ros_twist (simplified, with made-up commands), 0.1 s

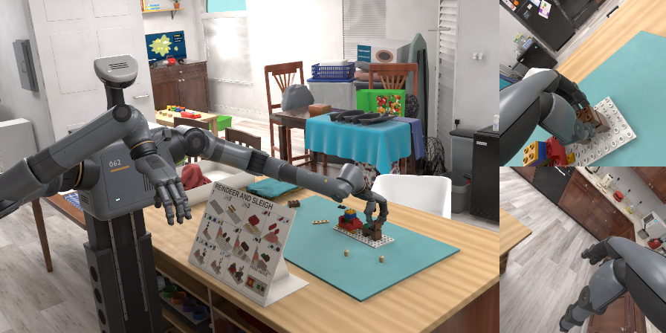R 495 -102 408, 0 0 -100, 100 0 0, 96, tips 17 -13 122, 29 106 123, 6 107 125, -18 107 121. L 450 729 84, 0 0 -100, -13 -99 0, 26, tips 17 -25 123, 25 -67 125, 6 -67 125, -13 -42 57. Base. Camera 1529 -655 862, -75 58 -30, 63 77 -8

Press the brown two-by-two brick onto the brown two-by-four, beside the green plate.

right_twist: {linear: {x: 0.000, y: 0.000, z: 0.000}, angular: {x: 0.00, y: 0.00, z: 0.00}}
right_gripper: {position: 0.096}
right_thumb: {thumb_x: 0.000, thumb_y: 0.000, thumb_z: 0.000}
right_index: {index_x: 0.000, index_y: 0.000, index_z: 0.000}
right_middle: {middle_x: 0.000, middle_y: 0.000, middle_z: 0.000}
right_ring: {ring_x: 0.000, ring_y: 0.000, ring_z: 0.000}
left_twist: {linear: {x: 0.005, y: -0.001, z: -0.012}, angular: {x: 0.00, y: 0.00, z: 0.00}}
left_gripper: {position: 0.011}
left_thumb: {thumb_x: 0.000, thumb_y: 0.000, thumb_z: 0.000}
left_index: {index_x: 0.000, index_y: 0.000, index_z: 0.000}
left_middle: {middle_x: 0.000, middle_y: 0.000, middle_z: 0.000}
left_ring: {ring_x: 0.000, ring_y: 0.000, ring_z: 0.000}
cmd_vel: {linear: {x: 0.000, y: 0.000}, angular: {z: 0.00}}
